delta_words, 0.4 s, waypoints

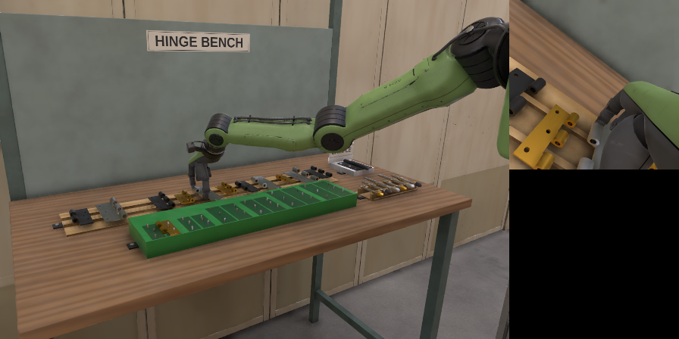R -151 402 1097, 0 100 1, -52 0 85, 43, tips 15 7 124, 16 87 126, 6 44 65, -10 41 57. Base. Camera 431, 1 29 96, 100 -2 0

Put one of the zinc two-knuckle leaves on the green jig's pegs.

R right 7 up 34 near 7 tipaway 1 cw 1 tipright 1 close 15t503537493i503463493m500501498r500501499 B500500500
